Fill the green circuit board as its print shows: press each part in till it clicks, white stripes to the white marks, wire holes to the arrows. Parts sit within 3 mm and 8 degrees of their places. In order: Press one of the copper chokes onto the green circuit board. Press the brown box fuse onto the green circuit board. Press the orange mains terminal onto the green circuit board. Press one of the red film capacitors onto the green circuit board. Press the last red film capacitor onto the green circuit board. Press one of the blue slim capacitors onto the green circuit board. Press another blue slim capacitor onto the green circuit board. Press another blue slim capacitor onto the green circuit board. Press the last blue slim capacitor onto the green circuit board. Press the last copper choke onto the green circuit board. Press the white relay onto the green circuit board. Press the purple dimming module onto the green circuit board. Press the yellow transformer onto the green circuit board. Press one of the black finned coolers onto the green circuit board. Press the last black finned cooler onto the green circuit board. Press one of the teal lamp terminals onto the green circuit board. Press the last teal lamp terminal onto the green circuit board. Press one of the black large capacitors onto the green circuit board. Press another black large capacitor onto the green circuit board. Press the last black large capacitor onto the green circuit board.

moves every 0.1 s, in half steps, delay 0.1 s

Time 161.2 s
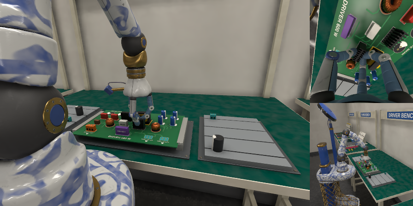C519 R485559378500600500527500596010t500480645i505508642m495508643e460438326

R500520500i471478470
R500522500
R500524500
hold
hold
R500514500
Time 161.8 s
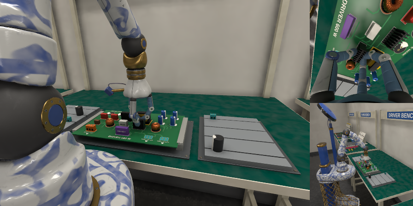C519 R485559378500600500527500596010t500481645i505508642m495508642e460439327

R500506500
R500500500
R500496500
hold
hold
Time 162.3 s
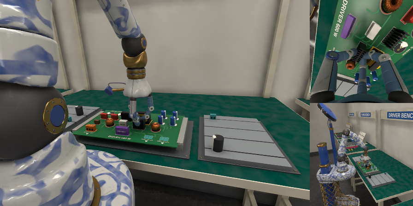C519 R485559378500600500527500596010t500481645i505508642m495508643e460439326

R500496500t500525486i477482479m524482478
Rt500509496i491493494m509493494
R500496500t500499500i500500501m500500501
Rt500499500i501501500m499501500
Rt500499499i501501499m499501499
Rt500499499i501501499m499501499
Rt500497499i502501499m497501499
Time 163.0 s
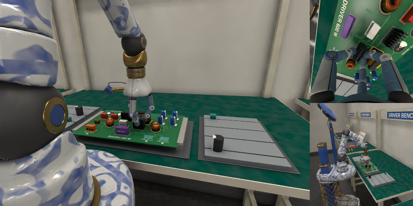C519 R485558378500600500527500596016t500478645i507510643m493510644e460438326

Rt500497500i502501500
R500496500t500499500
R500484500t500502500
R503472499t500501501i506502502m494502502
R514460504t500499502i510502503m490502503
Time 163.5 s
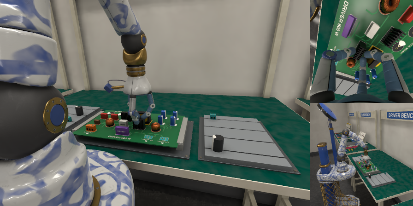C519 R486556378500600500527500596019t500476645i509511643m490511643e460438325

R532454509i511502503m489502503
R567464517t500498501i509501502m492501502
R601480525m495501501
R621494532t500499500
R627500533
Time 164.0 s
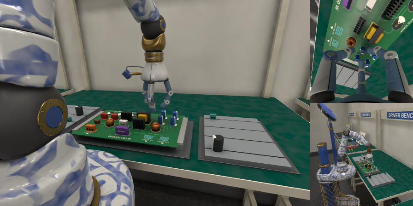C519 R503547382499600500527501596035t500474647i521513646m479513646e463439326

R629502533i501500500e550540569
R631502534
R630504535
R627508533
R614522528
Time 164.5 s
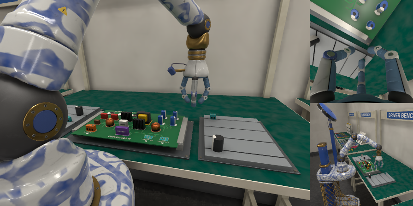C519 R539548391499600499527501596036t500474647i522513646m478513646e479451344

R592534525
R558540516
R525542508
R507534504
R500526500
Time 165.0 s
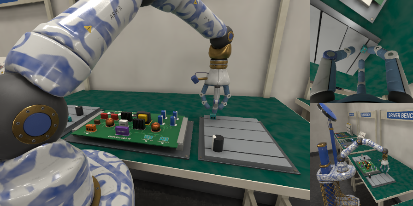C519 R556558396499600499527501596036t500474647i522513646m478513646e494466353

R500514500
R499506502
hold
R498500499
hold
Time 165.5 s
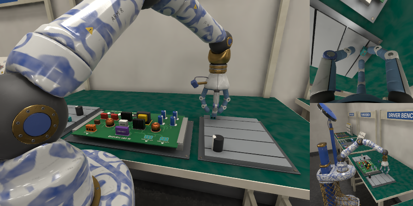C519 R556560396500600500527500596036t500474647i522513646m478513646e495466353

hold
R500508500
R500516500
R500518500
R500518500t500503500i499499500m501499500
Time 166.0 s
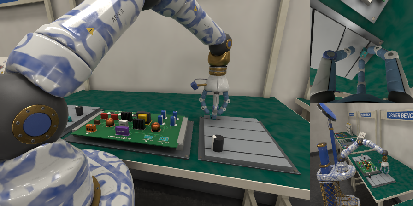C519 R556562396500600500527500596036t500474647i522513646m478513646e495467354

R500512500t500508500i494496500m506496500
R500506500t500504500i497498500m503498500
Rt500504498i495497498m505497498
Rt500502500i499500500m501499500
Rt500504501i497498501m503498501
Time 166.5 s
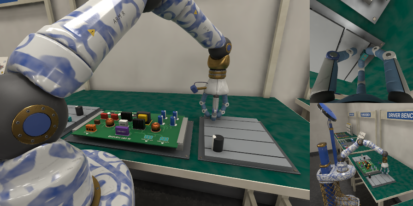C519 R556565396500600500527500596025t500480646i518510646m482511646e495468354

Rt500503501i502501501m498501501
Rt500499500i499500500m501500500
R502500501t500502498i496498497m504498497
Rt500507497i490495496m510494496
Rt500509497i488493495m512493495
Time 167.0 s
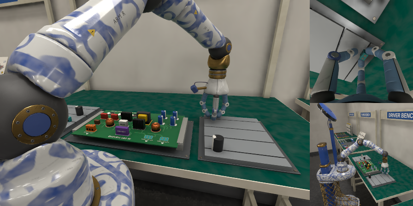C519 R556565396500600500527500596022t500483646i518510646m482510646e495468354

Ri489495496
hold
R498498499t500502498i488496494m513496494
R498486499t500504498i486495493m514495493
R497472498m515495493
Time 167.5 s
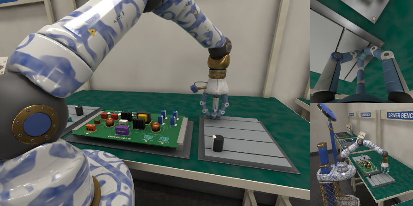C519 R556564396500600500527500596014t500490643i517506645m484506646e495468354

R485454486
R467442473i485496493
R440440455
R417448437e428422445
R405464425
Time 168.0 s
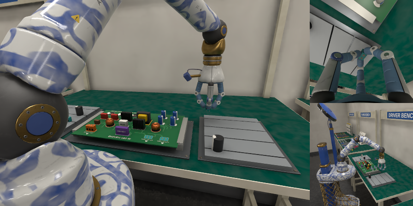C519 R546551389500600500527500596013t500491643i517506645m484506645e488457347

R400482422
R400496422
R400504422
R402516423
R409528430
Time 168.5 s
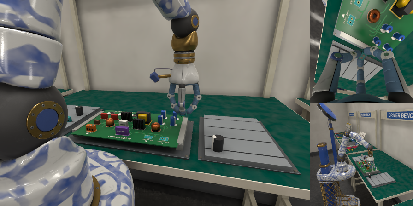C519 R519548367501600501527499596013t500491643i517506645m484506645e469439326

R431536447
R456536465
R480530483
R494522494
R498512499i485497493m515496493
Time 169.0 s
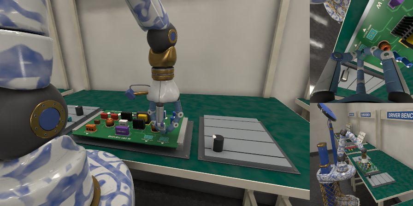C519 R505557357500600500527500596013t500491643i517506645m484506645e464436316

R500506500
hold
Rt500502499
R500500500
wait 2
R500500500496500500500
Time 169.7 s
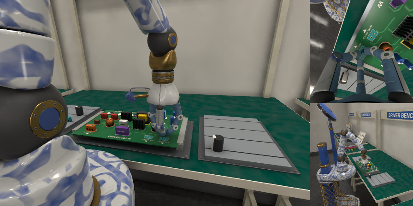C519 R505558357500600500527500596013t500491643i516506645m484506645e465437318

R500502500493500500500
R499506502496500500500
R500508500498500499500i484497493
R500508500
hold
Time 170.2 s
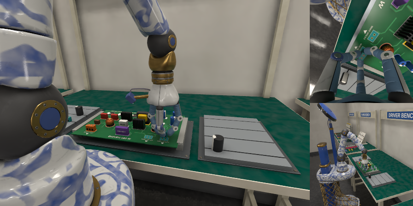C519 R505560357500600496527504596013t500491643i516506645m484506645e465437320

R500502500m516497493
hold
hold
R500500500
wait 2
R500506500t500508495i477492487m523492487
R500512500t500513492i472489482m528489482
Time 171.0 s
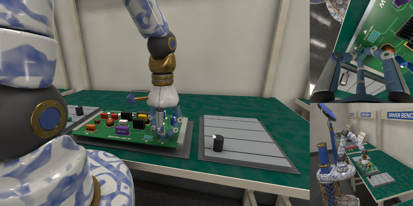C519 R505560357500600496527504596013t500491643i516506645m484506645e466438321

R500514500i471489481m529489481
R500516500t500513492i470489480m530489480
R500518500t500515491i468488478m532488477
R500518500t500517489i468485477m532485476
Rt500518488i467485475m533484475
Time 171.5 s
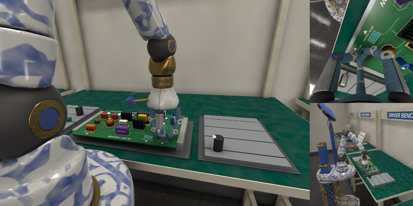C519 R505562357500600497527503596011t500492642i516505644m485505644e466438323

Ri466485475m534485475
R500516500
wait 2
R500510500
R500504500
R500500500
R500498500
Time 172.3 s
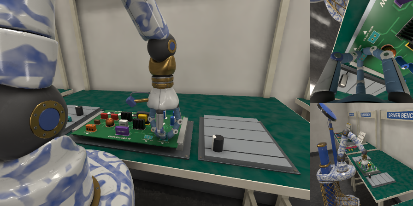C519 R505562357500600497527503596011t500492642i516505644m484505644e466438322

R500498500
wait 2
R500496500t500510494i481492489m519491489
Rt500501500i499500500m501500500
Rt500499500i501500500m499500500
Rt500499500i501501500m499501500
Rt500498499i501501499m499501499
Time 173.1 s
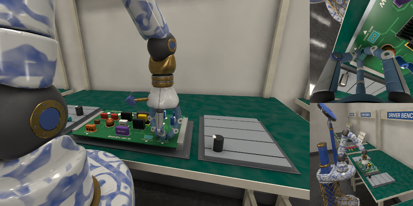C519 R505561357500600496527504596016t500490643i518506645m482506645e466438322

Rt500498499i501501499m499501499
Rt500491501i504504500m496504500
Rt500489503i504506501m496505501
R500498500t500490504i503506502m497505502
R501484498t500492503i502504502m498504502
R500470500m499503501
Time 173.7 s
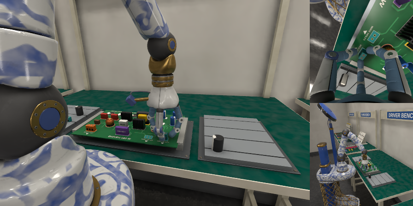C519 R505561357500600496527504596030t500479645i522511645m478510646e466438322

R491454504
R478446513t500498500
R450454533
R422466553
R401482565502500501500
